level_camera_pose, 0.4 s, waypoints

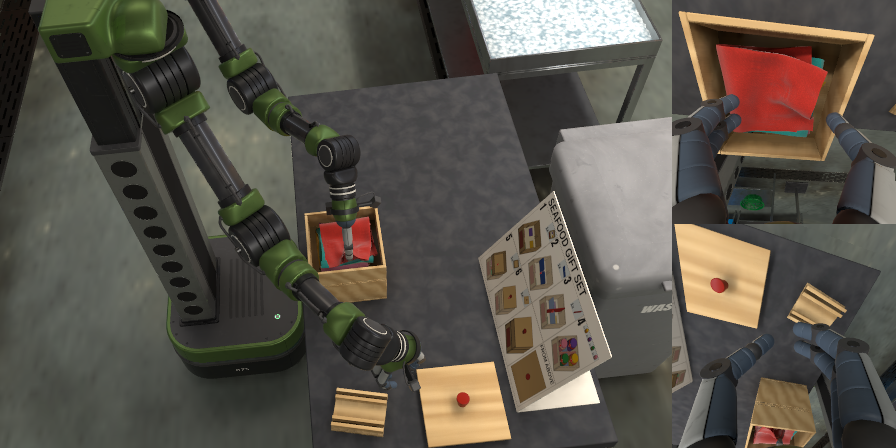R 39 1364 573, 0 100 0, -90 0 -43, 21, tips 0 -20 146, 12 18 146, -12 18 147. L -66 1380 941, 0 100 0, 9 0 -100, 96, tips 0 57 145, 12 -56 147, -12 -56 147. Base. Camera 1566, -5 81 58, 100 7 0
R510841393500600500410500457021t500500500i500500500m500500500 L483845485500600500509500400096t500500500i500500500m500500500 B500500500

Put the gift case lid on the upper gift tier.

Rm500500499 L484842488498600507509507401096t500500501m500501500
